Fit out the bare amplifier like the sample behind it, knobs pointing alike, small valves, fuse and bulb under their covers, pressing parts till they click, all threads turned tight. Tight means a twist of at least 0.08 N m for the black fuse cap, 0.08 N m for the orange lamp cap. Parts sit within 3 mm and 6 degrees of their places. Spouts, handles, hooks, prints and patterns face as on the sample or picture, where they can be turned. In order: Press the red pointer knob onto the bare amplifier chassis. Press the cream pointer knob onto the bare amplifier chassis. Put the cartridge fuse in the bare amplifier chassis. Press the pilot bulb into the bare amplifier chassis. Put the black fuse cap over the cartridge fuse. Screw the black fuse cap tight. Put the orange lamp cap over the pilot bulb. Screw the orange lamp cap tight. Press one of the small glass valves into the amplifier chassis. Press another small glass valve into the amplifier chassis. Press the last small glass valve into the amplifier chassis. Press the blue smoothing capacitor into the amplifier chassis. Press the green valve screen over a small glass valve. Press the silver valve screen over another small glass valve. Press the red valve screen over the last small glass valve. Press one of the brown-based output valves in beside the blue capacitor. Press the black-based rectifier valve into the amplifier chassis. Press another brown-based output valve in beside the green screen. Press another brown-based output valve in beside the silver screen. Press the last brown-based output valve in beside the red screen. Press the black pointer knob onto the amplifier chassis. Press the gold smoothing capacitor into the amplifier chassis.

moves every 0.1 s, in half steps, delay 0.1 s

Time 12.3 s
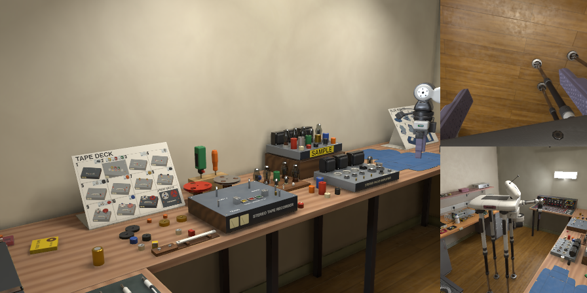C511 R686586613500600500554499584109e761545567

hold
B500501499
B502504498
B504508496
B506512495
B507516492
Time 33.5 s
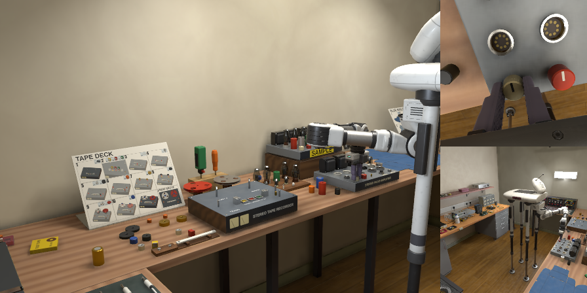C511 R656634696500600500585499552024e595566630

hold
R500498500500500500511
hold
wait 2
R500498500
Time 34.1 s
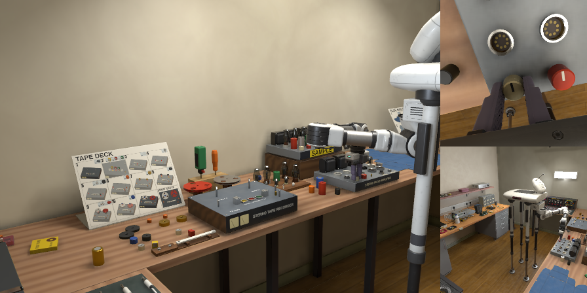C511 R656634696500600501585499552031e595566630

hold
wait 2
R497480499
R489464500500504500487
R456460503500514500500
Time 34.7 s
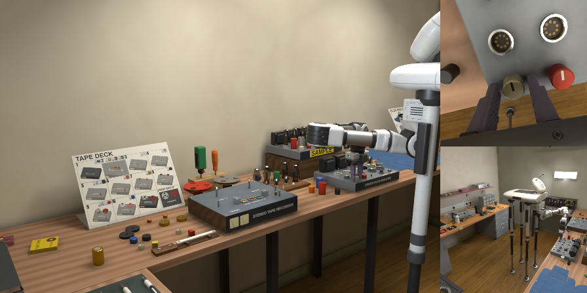C511 R656633696501600500585499552035e595566630

R422470506498524501500e498488447
R395480507500530500500e499500435
R385488509500534500500e501504439
R380496508500536500500e501514450
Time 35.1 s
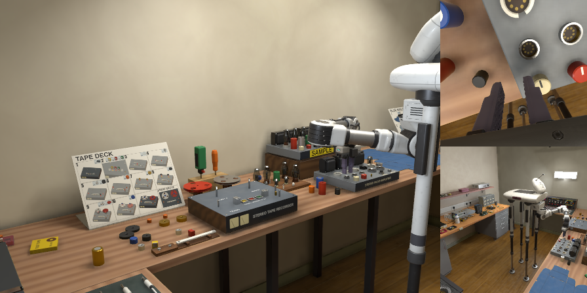C511 R643626697501600500592499540022e594564621

R380500508498536501500e500510459
R380504508500534500500e501514471
R380508508501534502500e501512476
R380510508501534502500e500514485
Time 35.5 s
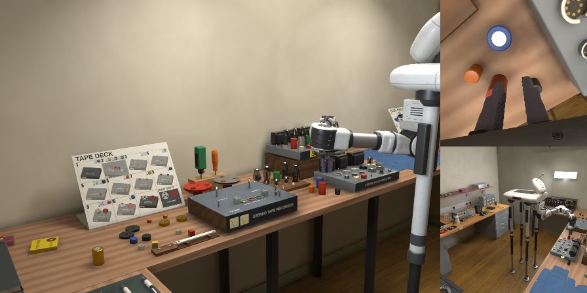C511 R619626699501600500599499517022e594566612

R380510508501536502500e500514494
R380514508501536502500e499512503
R383516510501536502500
R389522509501532502500
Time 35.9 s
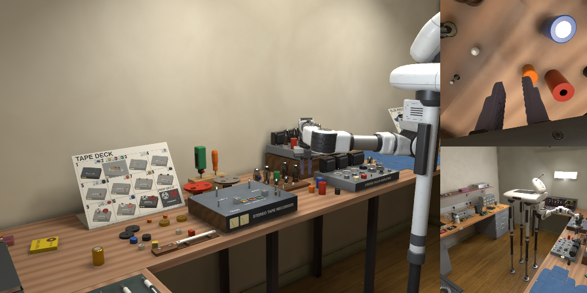C511 R595628700501600500600499493022e594569610

R400526509501530502500
R423530508501524502500
R450528505501518502500
R476520504501510502500
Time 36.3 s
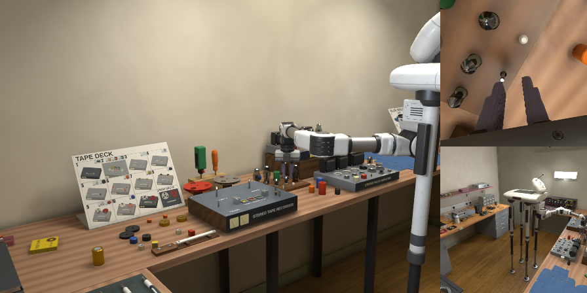C511 R575633702501600500596499473022e594573613

hold
hold
R503500501
hold
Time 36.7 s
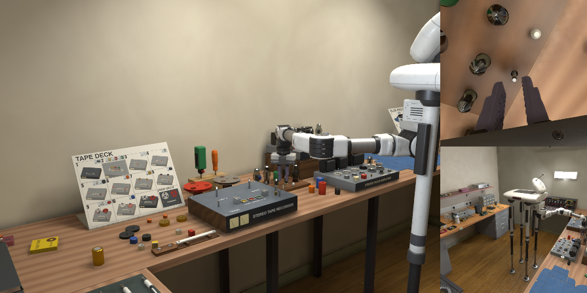C511 R572636702500600500595500468022e594575614

hold
R500516500e500502500
R501532497e499506498
R501540497
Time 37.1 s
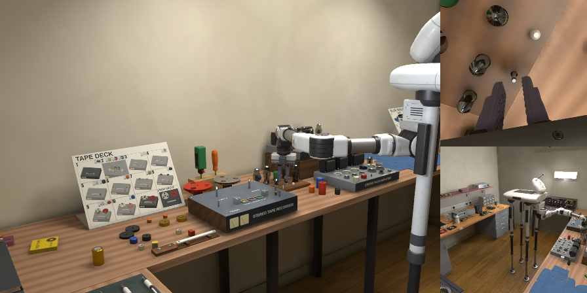C511 R572636702500600500595500468022e594575614

R500532500
R500518500
R500506500
R500500500
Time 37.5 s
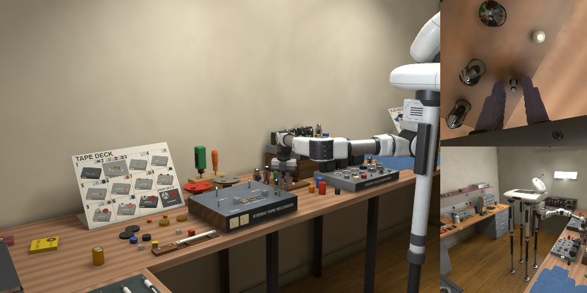C511 R573643702500600500595500468022e594577614

hold
hold
R500500500500502500478
hold
hold
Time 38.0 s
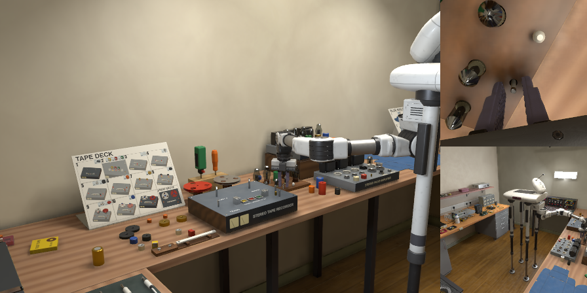C511 R573643702500600500595500468022e594577614

hold
hold
hold
hold
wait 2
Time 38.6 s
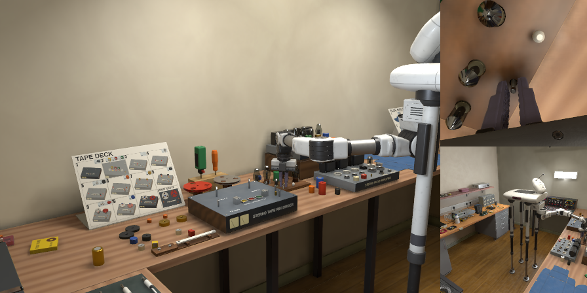C511 R573643702500600500595500468005e594577614

hold
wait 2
R500482500
R503462501500502500500
R519440503500512500500
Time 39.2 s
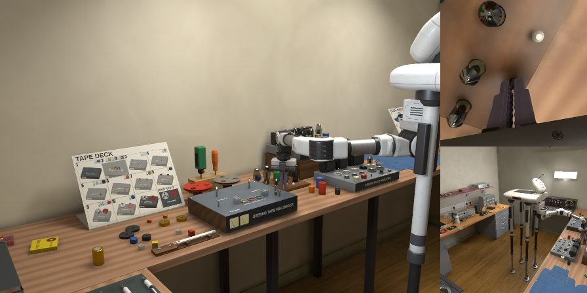C511 R573641702500600500595500468004e594577614

R541436505498526501500
R567440511500534500500e501466502
R588454513499538498500e502468504
R600466517499540498500
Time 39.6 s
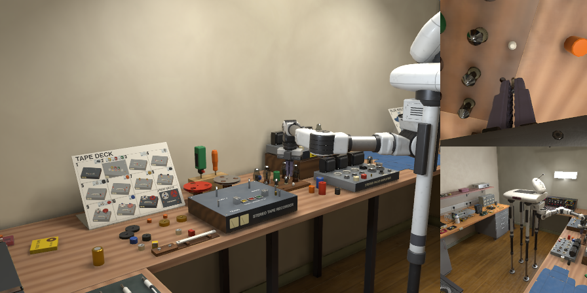C511 R582629704500600500588500452004e594571614

R605476517499540498500
R605480517500540500500
R605486517500538500500e500488526
R607488518500538500500
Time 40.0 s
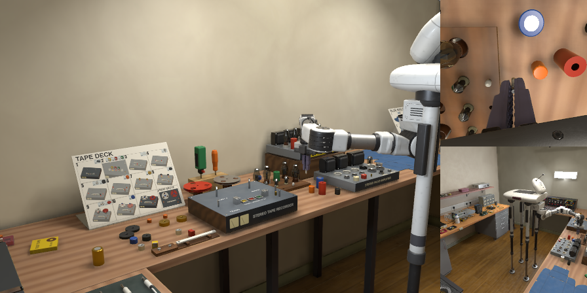C511 R603624707500600500571500429004e594568616

R607492518499540498500
R607494518499540498500
R606496517499540498500e503494549
R606496517500538500500
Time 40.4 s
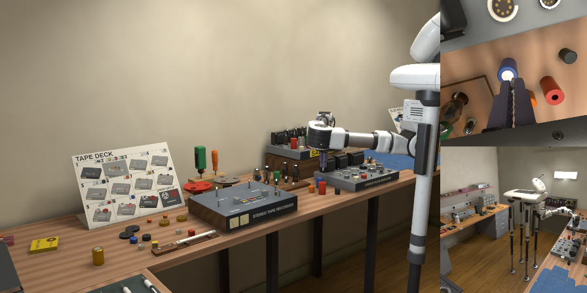C511 R624622710500600500549500413004e594567624

R606498517500538500500
R607500518502538499500
R607502518501540497500e515496572
R607502518499540498500e517496577
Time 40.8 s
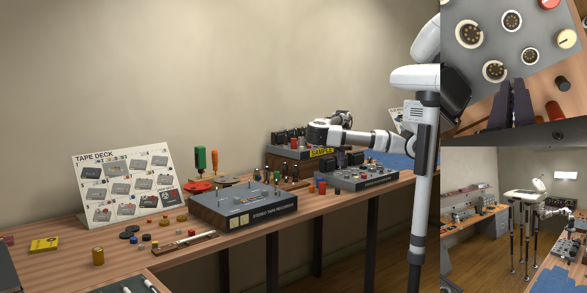C511 R645622713500600500524500403004e595567636

R607502518500540500500e524496585
R606502517500538500500e530502587
R605504517500538500500e533502586
R605504517499540498500e541504589
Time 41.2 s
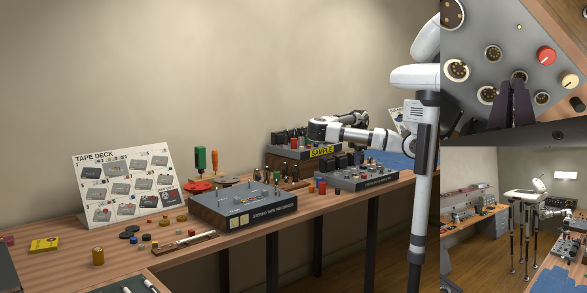C511 R666622717500600500497500400004e600566652

R605506517500540500500e545502588
R602506516500538500500e547502582
R591504516502532499500e547500572
R573504513501526497500
